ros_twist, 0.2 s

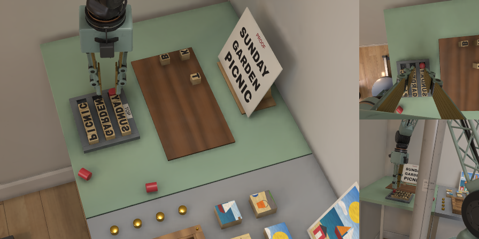R 557 466 83, -6 2 -100, 97 -23 -6, 35. Camera 397 -495 1274, 20 55 -81, 94 -33 1

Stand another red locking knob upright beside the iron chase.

twist: {linear: {x: -0.083, y: -0.165, z: 0.005}, angular: {x: -0.03, y: 0.52, z: -1.60}}
gripper: {position: 0.035}
